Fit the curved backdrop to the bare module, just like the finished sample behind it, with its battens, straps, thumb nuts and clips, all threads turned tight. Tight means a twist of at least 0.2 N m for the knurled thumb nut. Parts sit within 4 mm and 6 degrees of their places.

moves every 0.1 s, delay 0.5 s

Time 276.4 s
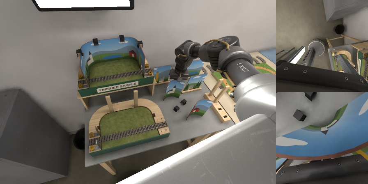C552 R562676403499600500400499501002e576573352 L380570254500600501519499598110e360500195 E477552

R500468500
R500464500
R500465499
R500472500
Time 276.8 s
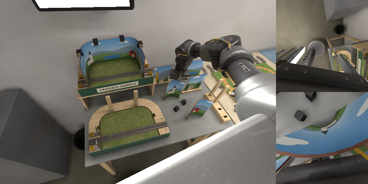C552 R562674403499600500400499501001e577572352 L380570254500600501519499598110e360500195 E477552

R500482500
R500492500
R500497500
hold
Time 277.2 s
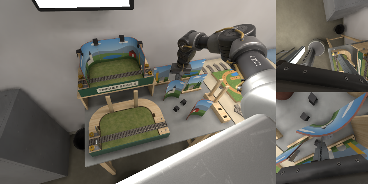C552 R562661403499600500400499501001e582563353 L380570254500600501519499598110e360500195 E477552

hold
R495495500500495500500
R489488500500488501500
R481480501500479501500
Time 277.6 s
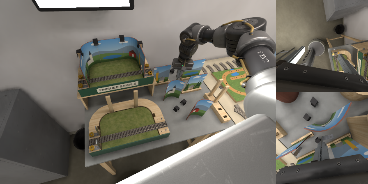C552 R562655403499600500400499501001e585558352 L380570254500600501519499598110e360500195 E477552

R474473501500471500500
R466466498500463500500e482470505
R462461492500458500500e485465503
R462459485501455500500
R465460478501454500500
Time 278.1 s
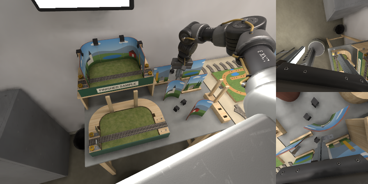C552 R560653403499600500400499493001e584556353 L380570254500600501519499598110e360500195 E477552

R471461472500454500500
R475463467500454500500
R478467464500454500500
R481471462500454500500e503471493
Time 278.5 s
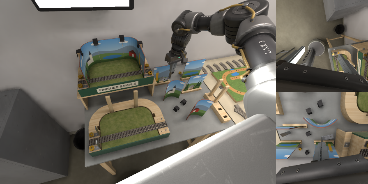C552 R547639402498600500416498446001e578545354 L380569254500600500519500598110e360500195 E477552

R484480460500453500500e504475493
R487493459500454500500
R490513458499454500500
R492527459500454500500
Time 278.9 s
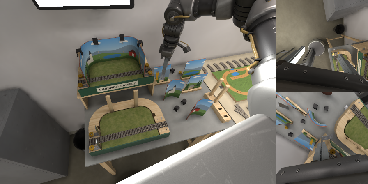C552 R534622391499600500469500405001e578531353 L380569254500600501519499598110e360499195 E477552

R494538460500455500500
R494543459499455500500
R495544458499454500500e490531509
R495543458500455501500
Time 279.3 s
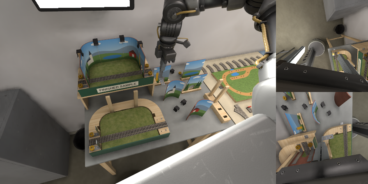C552 R528615374500600500535500406001e580522350 L381570254500600501519499598110e360500195 E477552

R496540462500459501500
R499536467500464500500
R499530475500473500500e492532504
R500526482500481501500e497531502 Le500500501
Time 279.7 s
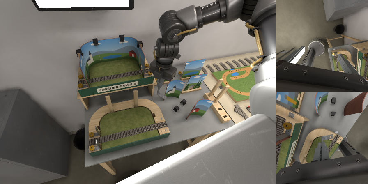C552 R525629357500600500586500448001e577529352 L380569254500600501519499598110e360500195 E477552

R500520489500488501500e499521501
R500514494500493500500e496513500
R500507497
hold
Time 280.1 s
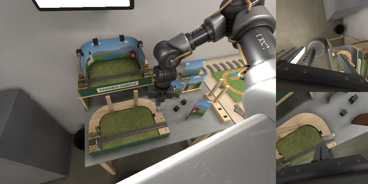C552 R524646341500600500600500506001e572542355 L380569254500600501519499598110e360500195 E477552

hold
hold
hold
hold
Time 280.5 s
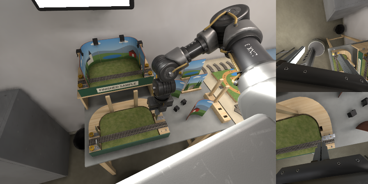C552 R523655335500600500596500527001e570552356 L380569254500600501519499598110e360500195 E477552

hold
R500499501
hold
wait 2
R500501500
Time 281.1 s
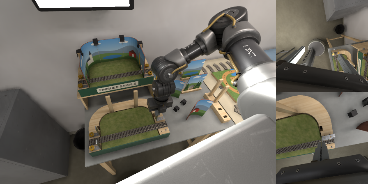C552 R523655335500600500596500527001e570552356 L380569254500600501519499598110e360500195 E477552

R499503502
R499505502
R500505501
R500506500
R500506500
R500506500
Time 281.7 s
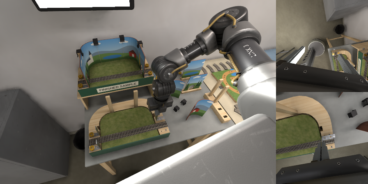C552 R523655335500600500596500527001e570552356 L380569254500600501519499598110e360500195 E477552

R500506500
R500505500
R500505500
R500505499
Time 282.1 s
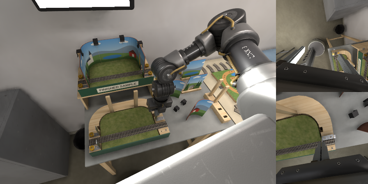C552 R523658336500600500596500527001e570554356 L380569254500600501519499598110e360500195 E477552

hold
R500500500
hold
hold
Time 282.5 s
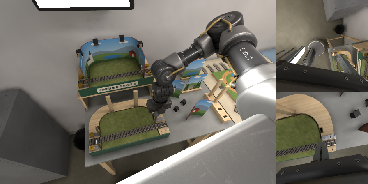C552 R523660336500600500596500527001e570556356 L380569254500600501519499598110e360500195 E477552

hold
hold
hold
R501500500500500500515
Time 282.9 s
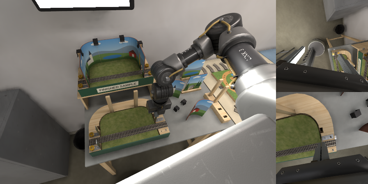C552 R523661336500600500596500527001e570557356 L380570254500600501519499598110e360500195 E477552

hold
hold
hold
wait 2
R500492500
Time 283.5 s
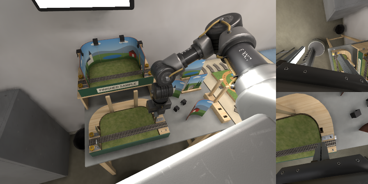C552 R523661336500600500596500527002e570557356 L380569254500600501519499598110e360500195 E477552

R501483500
R502472501
R506466503500502500500
R515470508500507500500
R527479513500512500512
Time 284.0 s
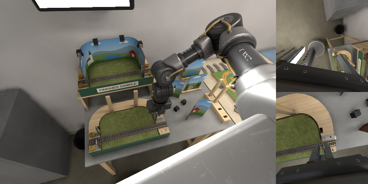C552 R523661336500600500596500527016e570557356 L380569254500600501519499598110e360500195 E477552

R540488520500518500500e548488486
R551493525499523500500e555491480
R556495528499526500500
R559494529500527500500
